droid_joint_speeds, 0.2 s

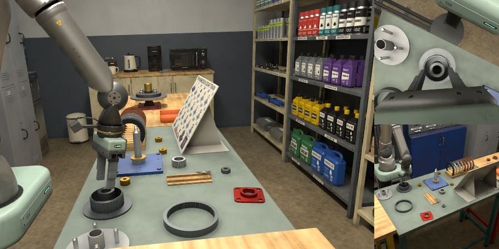R joints -13 12 -4 138 -5 41 -18, 329 28 901, -17 -10 -98, -50 86 0, 58. Torso joints 498. Base. Camera 474 -727 1247, 10 96 -26, 99 -11 -3

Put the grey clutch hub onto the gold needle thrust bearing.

[0.00, 0.21, 0.01, 0.06, -0.01, -0.26, 0.02, 0.47, 0.000, 0.000, 0.000, 0.00]
